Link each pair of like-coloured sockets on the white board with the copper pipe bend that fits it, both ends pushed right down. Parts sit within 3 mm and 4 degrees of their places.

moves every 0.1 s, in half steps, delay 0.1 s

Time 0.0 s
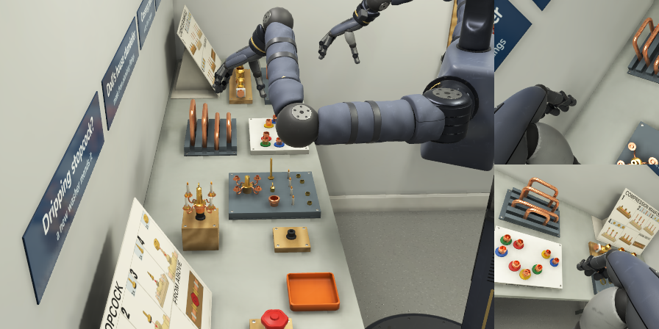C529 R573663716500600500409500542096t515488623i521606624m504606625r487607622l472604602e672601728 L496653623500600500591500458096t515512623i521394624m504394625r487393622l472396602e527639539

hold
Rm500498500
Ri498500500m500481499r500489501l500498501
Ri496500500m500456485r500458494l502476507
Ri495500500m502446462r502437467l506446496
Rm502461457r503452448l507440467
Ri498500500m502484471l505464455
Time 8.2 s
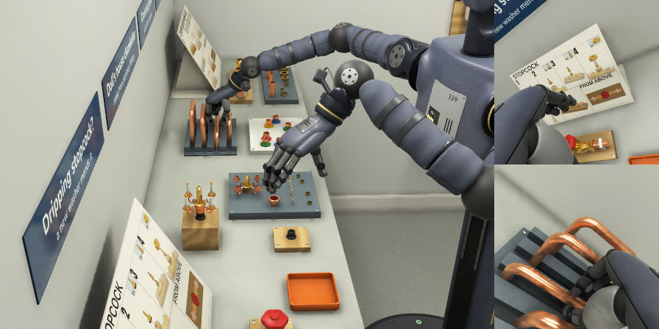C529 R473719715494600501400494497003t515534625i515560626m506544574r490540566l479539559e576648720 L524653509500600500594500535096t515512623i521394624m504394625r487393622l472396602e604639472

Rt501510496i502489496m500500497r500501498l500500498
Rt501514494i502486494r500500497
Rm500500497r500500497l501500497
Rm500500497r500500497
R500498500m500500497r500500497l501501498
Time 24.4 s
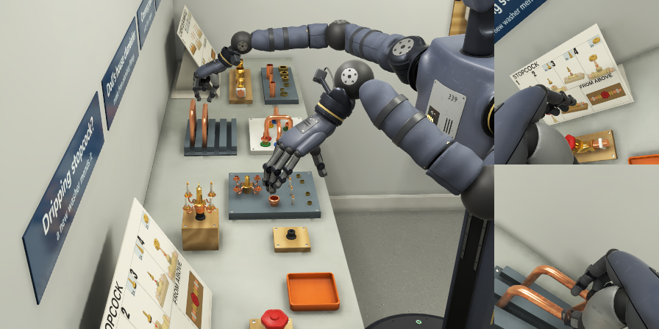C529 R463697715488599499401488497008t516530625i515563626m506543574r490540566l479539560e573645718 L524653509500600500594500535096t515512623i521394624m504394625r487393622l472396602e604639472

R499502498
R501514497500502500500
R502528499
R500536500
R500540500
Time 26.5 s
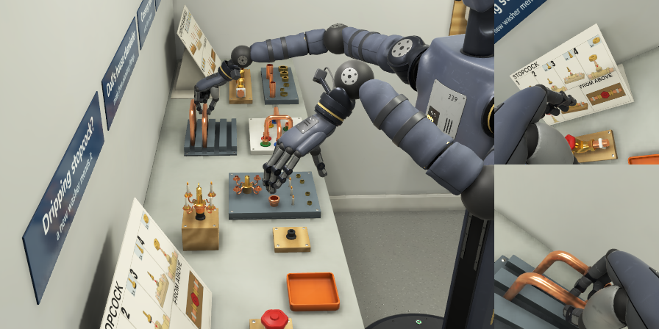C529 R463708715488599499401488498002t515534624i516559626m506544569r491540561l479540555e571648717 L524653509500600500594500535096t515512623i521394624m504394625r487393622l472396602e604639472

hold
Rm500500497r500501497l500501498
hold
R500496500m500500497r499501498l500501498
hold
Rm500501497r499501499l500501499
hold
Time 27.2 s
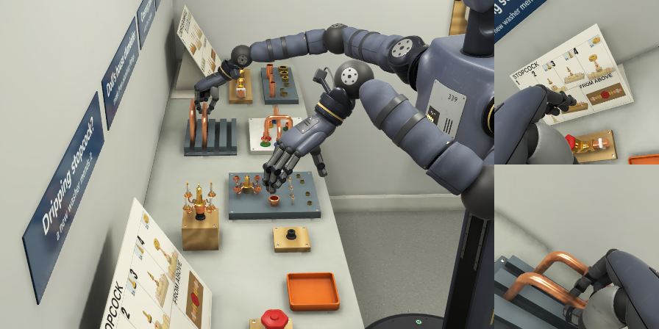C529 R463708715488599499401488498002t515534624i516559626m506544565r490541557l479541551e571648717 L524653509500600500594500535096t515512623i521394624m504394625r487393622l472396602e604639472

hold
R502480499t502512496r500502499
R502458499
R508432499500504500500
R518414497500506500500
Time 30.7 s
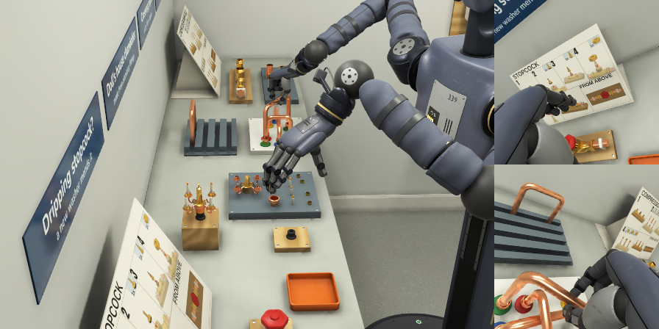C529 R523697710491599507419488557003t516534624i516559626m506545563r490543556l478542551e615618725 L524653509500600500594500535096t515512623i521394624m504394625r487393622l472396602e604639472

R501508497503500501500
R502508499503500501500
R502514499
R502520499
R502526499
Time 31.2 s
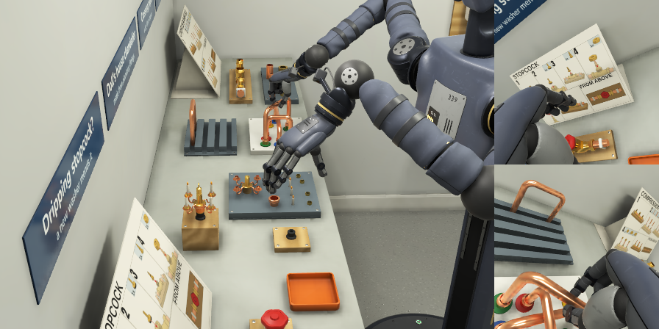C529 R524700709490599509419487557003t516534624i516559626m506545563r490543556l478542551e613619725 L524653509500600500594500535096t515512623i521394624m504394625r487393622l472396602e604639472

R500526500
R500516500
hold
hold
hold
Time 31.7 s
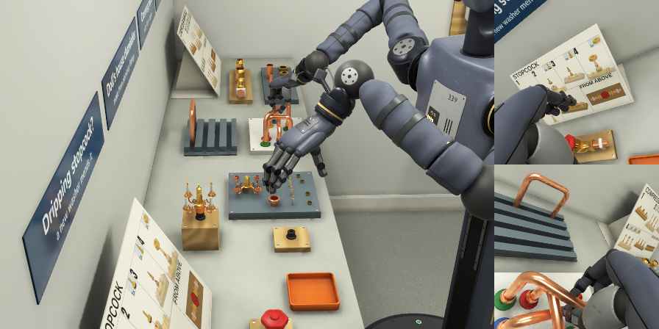C529 R524704709490599509419487557002t516534624i516559626m506545563r490543556l478542551e611620725 L524653509500600500594500535096t515512623i521394624m504394625r487393622l472396602e604639472

Rt500509498i501490497
Rt500503499i500497499
R500498500t500499500i500501500
R500492500t500498500i500502500
R498470501t501497500i500503500
R492448501
R462440503500496500500t500499500i500503500m500500502r500499502l500499501
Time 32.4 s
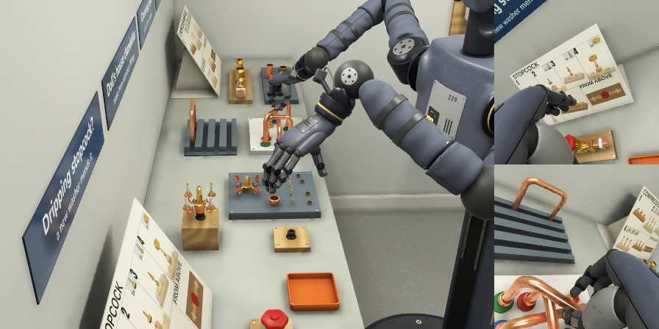C529 R523699710490599509419487557007t516531624i516562626m506545562r490543556l478542551e612619725 L524653509500600500594500535096t515512623i521394624m504394625r487393622l472396602e604639472

R431448505500488500500m500497504r500496503l501497503e474512504
R414470507499478498500m500500505r500499505l500499504e459522506
R409488509499470498500t499499500i499500500m500498505r500499504l500499503e452524505
R402498510499468498500m500500507r500501505e441530503
R396500510499470498500l500500503e426544500
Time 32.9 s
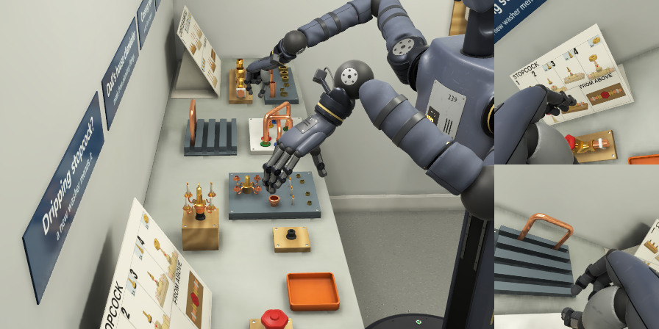C529 R503690711490599506410488541008t515530624i515564626m506543569r490541561l478540555e605622726 L524653509500600500594500535096t515512623i521394624m504394625r487393622l472396602e604639472

R393502509499472498500r500500503
R392502510499472498500m500501502l500500503
R390504511499472498500r500499501l501500502
R390502511499472498500m500500501r500499501
R396502510500472500500l501500501
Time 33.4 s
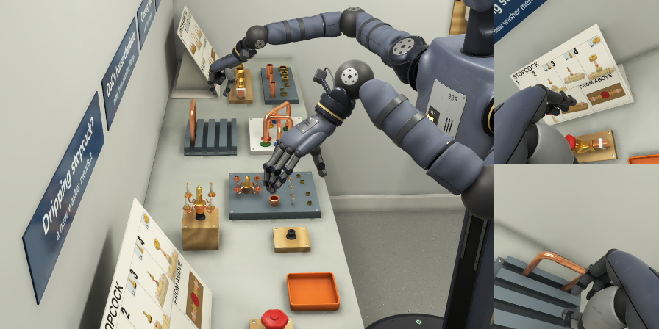C529 R474691713492600502402492516009t515530624i515564626m506544574r490540565l478540559e583637723 L524653509500600500594500535096t515512623i521394624m504394625r487393622l472396602e604639472

R404502509500474500500r500500501
R427502506500482500500
R451502503500488500500
R475498502503494501500
R494498500503498501500
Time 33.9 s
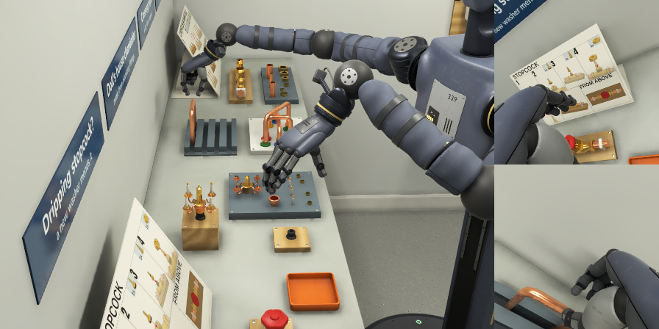C529 R453692715493600499400493498009t515530624i515564626m506543574r490540566l479540560e561650710 L523653509500600500594500535096t515512623i521394624m504394625r487393622l472396602e604639472

hold
hold
hold
R498514501
R500526500
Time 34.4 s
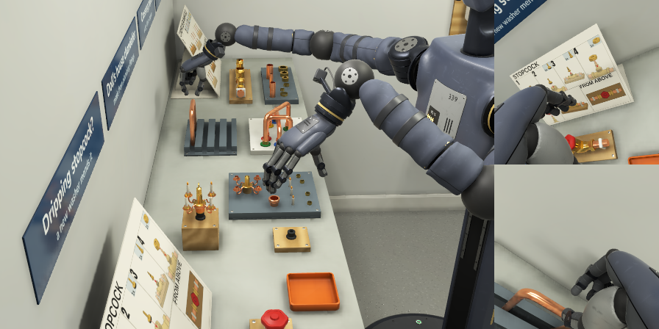C529 R453692715493600500400493497009t515530624i515564626m506543574r490540566l479540560e560650709 L524653509500600500594500535096t515512623i521394624m504394625r487393622l472396602e604639472

R500536500
R500540500
R500536500
R500528500
R502514499
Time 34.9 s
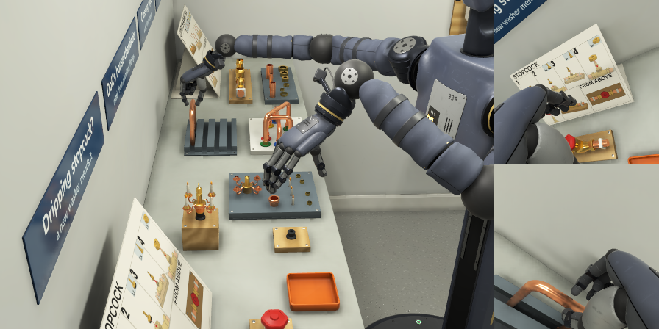C529 R453701715493600500400493497009t515530624i515564626m506543574r490540566l479540560e560653709 L524653509500600500594500535096t515512623i521394624m504394625r487393622l472396602e604639472

hold
hold
R500500500t500504500i501495500
Rt500505500i501494500
Rt500505500i501494500
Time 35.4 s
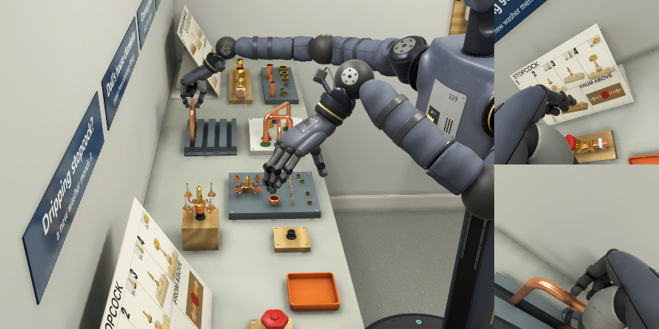C529 R453703715493600500400493497006t515531624i516561626m506543574r490540566l479540560e560654709 L524653509500600500594500535096t515512623i521394624m504394625r487393622l472396602e604639472

Rt500501500i500498500
Rt501505499i501494498m500500499r500500499l500500499
Rt501510497i502489496m500500497r500500497l500500497
Rt501513496i502487495
Rm500500497r500500497l501500497
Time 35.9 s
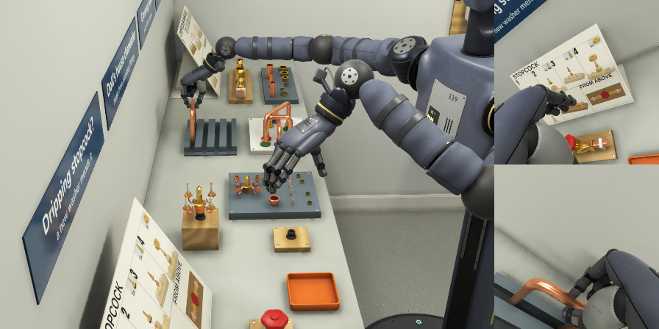C529 R453703715493600500400493497003t515533625i516558626m506544572r490540564l479540558e560654709 L524653509500600500594500535096t515512623i521394624m504394625r487393622l472396602e604639472

Rt501514496i502487496m500500497r500500497
Rm500500497r500500497l501501498
Rm500500497r500500497l500500498
hold
Rm500500497r500501497l500500498
hold
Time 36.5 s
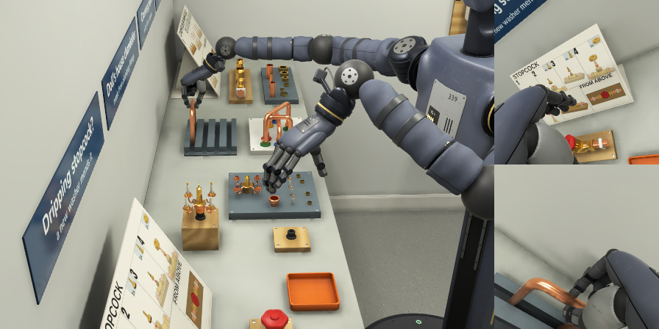C529 R453703715493600500400493497002t515534625i517558626m506544567r490540559l479540554e560654709 L524653509500600500594500535096t515512623i521394624m504394625r487393622l472396602e604639472

R501498497m500500497l500501498
hold
Rm500501498r499501499l500501499
hold
hold
R500480500r500502499
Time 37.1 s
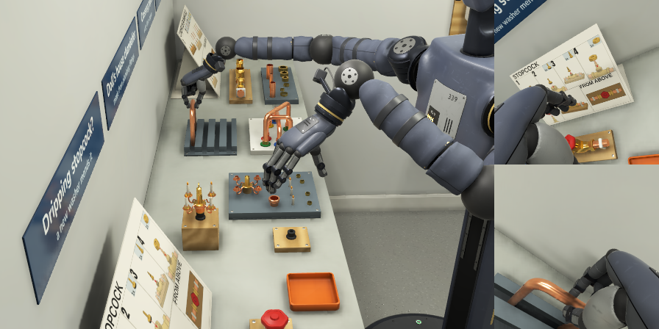C529 R453702715493600500400493497003t515534625i517558626m506545563r490542557l478541551e560654709 L524653509500600500594500535096t515512623i521394624m504394625r487393622l472396602e604639472

R503458501
R513432501500494500500
R527416502499490498500
R543408504498486501500
R557412507500482500500
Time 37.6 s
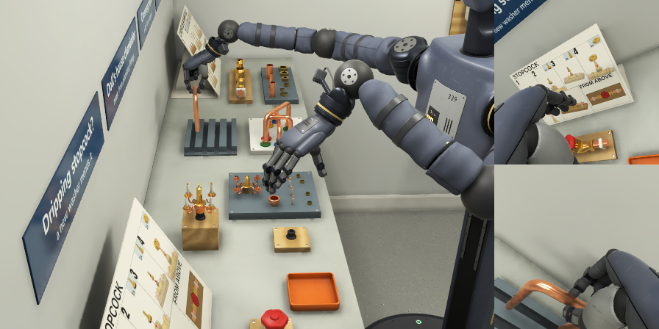C529 R456689715493600500400493494003t515534625i517558626m506545563r490543556l478541551e562650711 L524653509500600500594500535096t515512623i521394624m504394625r487393622l472396602e604639472

R570422506500480500500
R574434506499478498500
R577452507499472498500
R577472507499466498500
R586488508499464498500e569464526
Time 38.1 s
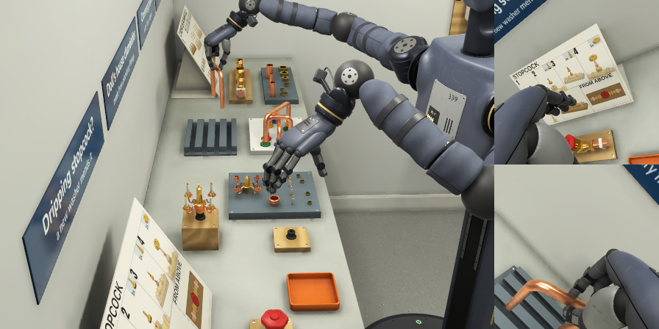C529 R476669717493600499405493471003t515534625i517558626m506545563r490543556l478541551e577640721 L524653509500600500594500535096t515512623i521394624m504394625r487393622l472396602e604639472

R599496509497464499500t503513496e581462523
R606498510497466499500e587460518
R609500512500466500500e583470513
R608500510500466500500e579480508
R606502510499466498500
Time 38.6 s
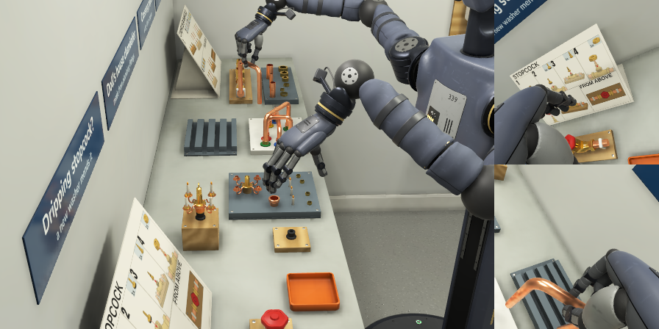C529 R500668720494600497417493444003t516534625i517558626m506545563r490543556l478541551e599630726 L524652509500600500594500535096t515512623i521394624m504394625r487393622l472396602e604639472

R601504510499464498500
R594510509497466499500
R572532507499474498500
R547558504499484498500
R520576502499490498500
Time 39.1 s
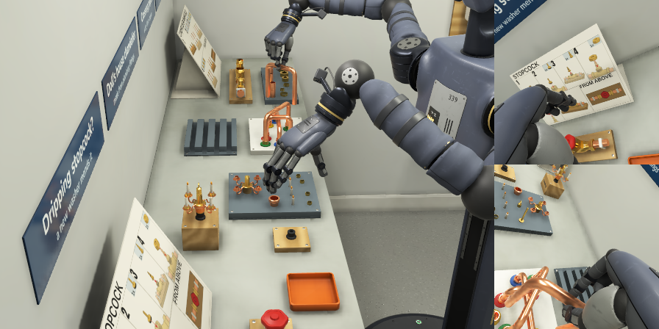C529 R527673722495600496439493421003t516534625i517558626m506545563r490543556l478541551e617628727 L524652509500600500594500535096t515512623i521394624m504394625r487393622l472396602e604639472

R505582502499494498500
R500568500499496498500
R500546500
R502522499
R502506499
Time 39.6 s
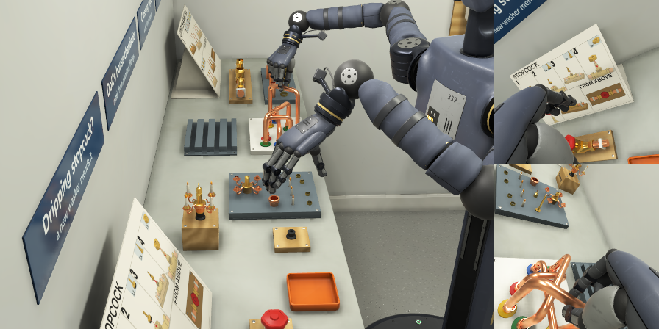C529 R529691723496600495442493419003t516534625i517558626m506545563r490543556l478541551e617632727 L524653509500600500594500535096t515512623i521394624m504394625r487393622l472396602e604639472

hold
hold
R498500501
R496502502501500502500
R496504502499500503500
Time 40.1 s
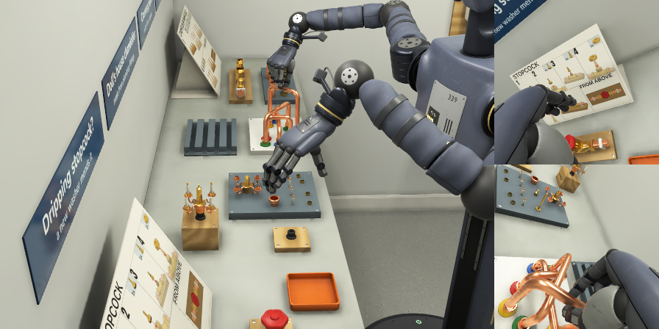C529 R528691723496600495442494419003t516534625i517558626m506545563r490543556l478541551e616632727 L524653509500600500594500535096t515512623i521394624m504394625r487393622l472396602e604639472

R499508503
R501514502
R500520500
R499524498
R499526498
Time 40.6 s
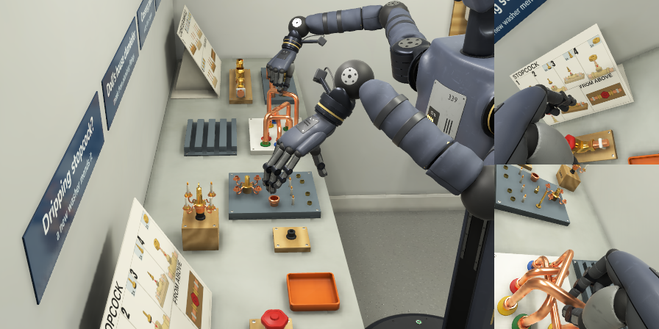C529 R528695723495600494442493419003t516534625i517558626m506545563r490543556l478541551e616633728 L524653509500600500594500535096t515512623i521394624m504394625r487393622l472396602e604639472

R500516500
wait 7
Rt500507498i500493498
Rt499500500i500499500
R500498500t500498500i500501500
R500494500t500497500i500502500
R500474500t501497500i500504500
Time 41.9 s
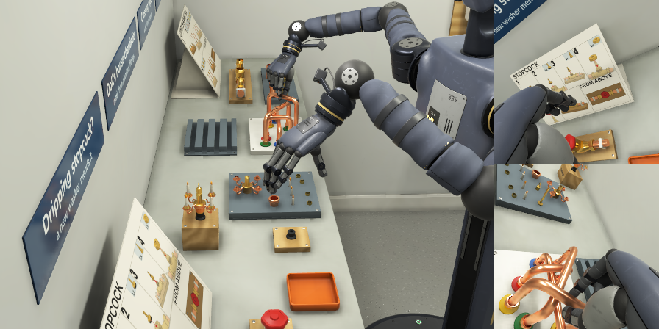C529 R528698723495600494442493419005t516532625i516560626m506545563r490543556l478541551e615634728 L524653509500600500594500535096t515512623i521394624m504394625r487393622l472396602e604639472

R501448502t500493500i499508500m500500502r500499502l500499502
R509426511t499486499i499515499m500500504r500500504l500499504
R518416523t499486499i499516499m500499504r500499504l500499503
R524418533m500499508r500497504l501499505
R526426537t500496500r500498504
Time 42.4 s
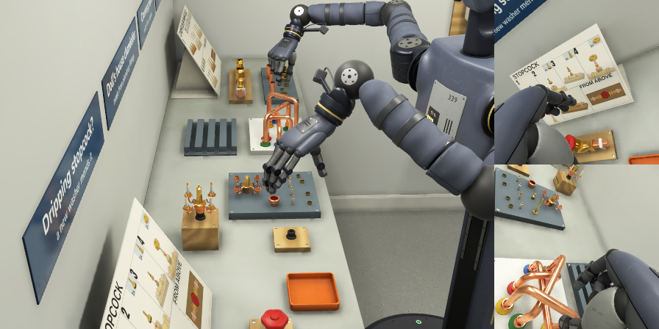C529 R530683726495600494442493419026t515518624i515575626m506544567r490542560l478540555e618631727 L524653509500600500594500535096t515512623i521394624m504394625r487393622l472396602e604639472

R520444528i500501500m500500505r500499505l501499504
R514464518l500500502e504488498
R508482508l500500501e501486497
Re499492498
R500500500
